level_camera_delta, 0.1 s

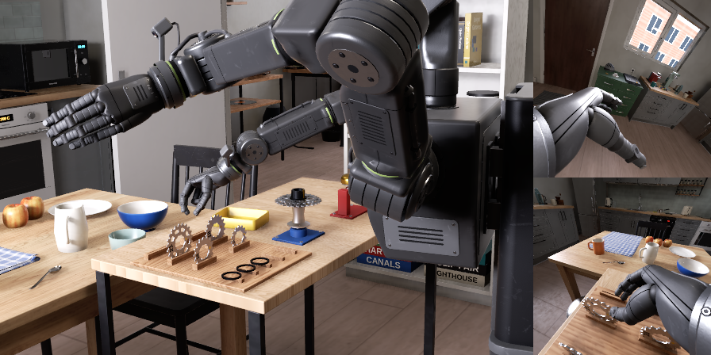R -185 457 1622, -33 81 -48, -83 -1 56, 18, tips 13 24 104, 20 55 105, 5 55 105, -8 34 55, -18 33 50. L -259 143 969, -83 45 33, 37 0 93, 81, tips 13 10 103, 18 -89 104, 3 -89 105, -11 -90 102, -24 -88 86. Base. Camera 567, -1 23 97, 100 3 0

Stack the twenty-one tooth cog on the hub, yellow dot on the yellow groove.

R499507499500500500501t500499500i500500500m500500500r500500500l500500500 L500500500500500500500 B500500500
